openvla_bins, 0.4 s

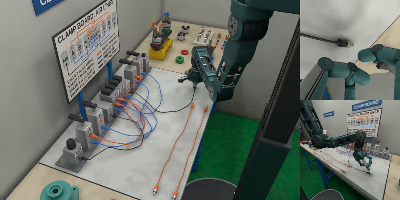R 256 -101 1570, 11 27 96, 16 -96 25, 28, tips 0 22 114, 20 11 137, -20 11 136. Base. Camera 973, 0 -77 -64

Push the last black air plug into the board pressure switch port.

128 139 137 126 128 130 56 128 131 125 128 128 128 128 128 128 128 128 128
